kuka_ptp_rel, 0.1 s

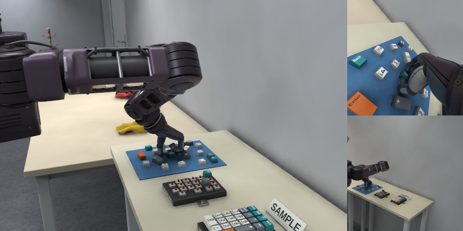R joints 91 18 -121 109 42 -72 115, 483 -5 2, 0 0 -100, 100 -9 0, 11, tips 14 23 91, 14 57 92, 5 37 62, -8 34 55, -18 33 50. Torso joints 673. Base. Camera -20 -859 428, 50 82 -29, 85 -53 -4

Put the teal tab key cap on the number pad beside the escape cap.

GRIP(5.5)
SET_thumb({thumb_x 0.0, thumb_y 2.0, thumb_z 0.0})
SET_index({index_x 0.5, index_y -2.3, index_z 0.1})
